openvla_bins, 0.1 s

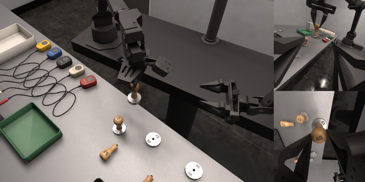R -8 -18 751, 1 64 77, 39 -71 59, 33. L 216 13 740, -98 -16 12, 20 -75 63, 66. Camera 756, -1 -65 -76

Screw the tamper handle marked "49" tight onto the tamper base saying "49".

126 124 126 127 103 98 89 115 127 130 127 128 128 253
